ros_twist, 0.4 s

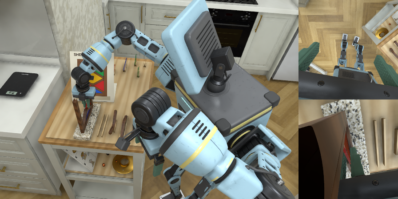R 466 -461 982, 1 1 -100, -86 52 -1, 10. L 402 141 1324, 1 -1 -100, 0 -100 1, 110. Base. Camera 578 457 1919, -34 -62 -71, -90 44 4

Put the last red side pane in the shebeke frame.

right_twist: {linear: {x: 0.000, y: -0.001, z: 0.014}, angular: {x: 0.00, y: 0.00, z: 0.00}}
right_gripper: {position: 0.020}
left_twist: {linear: {x: 0.000, y: 0.000, z: 0.000}, angular: {x: 0.00, y: 0.00, z: 0.00}}
left_gripper: {position: 0.110}
cmd_vel: {linear: {x: 0.000, y: 0.000}, angular: {z: 0.000}}
